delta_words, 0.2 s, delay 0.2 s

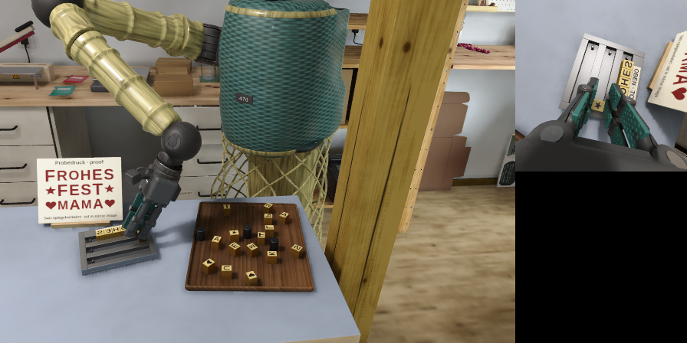R -254 566 770, -45 87 -21, -40 1 92, 21. Base. Camera 1460, 2 47 88, 100 -4 0

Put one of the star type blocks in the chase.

R right 1 down 5 tipaway 0 close 21 B500500500
